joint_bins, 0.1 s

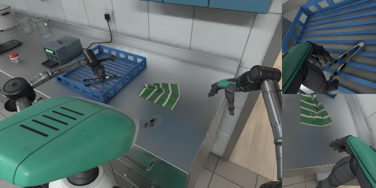R joints 121 49 -78 77 110 -79 -27, 633 -207 121, 0 0 -100, 54 84 0, 96, tips 15 -12 123, 21 106 124, 4 106 126, -13 107 122, -28 104 102. L joints 143 70 -118 95 68 -79 68, 613 442 28, -1 0 -100, -74 -67 0, 48, tips 15 -16 124, 21 -79 126, 4 -78 125, -13 -78 122, -27 -80 109. Torso joints 105. Camera 34 -266 652, 60 45 -66, 55 -83 -7

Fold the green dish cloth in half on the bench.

125 118 129 127 127 129 128 255 128 128 128 128 128 128 128 128 128 128 128 128 128 128 128 131 126 132 124 131 122 124 123 128 128 128 128 128 128 128 128 128 128 128 128 128 128 128 128
